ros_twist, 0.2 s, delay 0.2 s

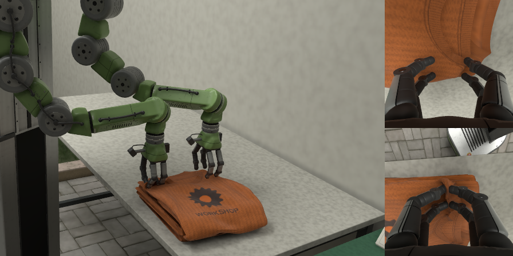R 366 106 75, 1 0 -100, -84 54 -1, 0, tips 19 -10 145, 18 6 143, -18 6 143, -18 -8 144. L 483 276 90, 0 0 -100, -84 54 0, 55, tips 18 36 146, 18 -35 146, -18 -36 146, -18 36 146. Base. Camera 1046 -1095 775, -39 85 -34, 89 44 8

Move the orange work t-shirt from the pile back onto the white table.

right_twist: {linear: {x: 0.000, y: 0.000, z: 0.000}, angular: {x: 0.00, y: 0.00, z: 0.00}}
right_gripper: {position: 0.000}
right_thumb: {thumb_x: 0.000, thumb_y: 0.000, thumb_z: 0.000}
right_index: {index_x: 0.000, index_y: 0.000, index_z: 0.000}
right_middle: {middle_x: 0.000, middle_y: 0.000, middle_z: 0.000}
right_ring: {ring_x: 0.000, ring_y: 0.000, ring_z: 0.000}
left_twist: {linear: {x: 0.000, y: -0.003, z: -0.014}, angular: {x: 0.00, y: 0.00, z: 0.00}}
left_gripper: {position: 0.055}
left_thumb: {thumb_x: 0.000, thumb_y: 0.000, thumb_z: 0.000}
left_index: {index_x: 0.000, index_y: 0.000, index_z: 0.000}
left_middle: {middle_x: 0.000, middle_y: 0.000, middle_z: 0.000}
left_ring: {ring_x: 0.000, ring_y: 0.000, ring_z: 0.000}
cmd_vel: {linear: {x: 0.000, y: 0.000}, angular: {z: 0.00}}
